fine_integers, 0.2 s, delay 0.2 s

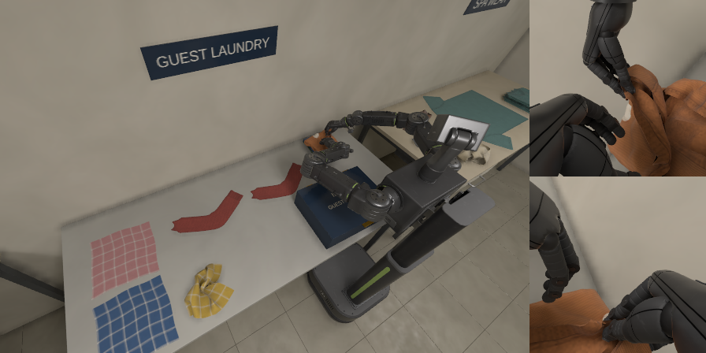R 664 -116 144, 15 14 -98, 73 65 21, 0, tips 13 36 105, 19 44 106, 3 42 106, -11 38 103, -23 40 92. L 592 -56 120, 39 -9 -92, -89 21 -40, 39, tips 12 -14 105, 18 -65 106, 4 -65 105, -10 -65 103, -23 -67 92. Base. Camera -134 838 1116, 54 -34 -77, -49 -87 5
66432,-11641,14384,12485,27799,2954,0,1320,3603,10544,1854,4439,10619,333,4240,10643,-1075,3793,10254,-2340,4010,9203,59246,-5567,11970,-17651,22329,-4690,3861,1244,-1369,10467,1762,-6490,10576,363,-6490,10522,-1034,-6544,10253,-2342,-6652,9210,0,0,0

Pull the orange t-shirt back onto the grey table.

66424,-11625,14403,12488,27800,2966,0,2086,8428,7092,1425,1509,8911,456,2664,9726,-1073,3784,10252,-2333,4001,9200,59850,-6281,8767,-17658,22013,-4896,3898,1261,-1329,10494,1760,-6502,10578,365,-6492,10519,-1032,-6546,10250,-2339,-6665,9209,-6,4,1
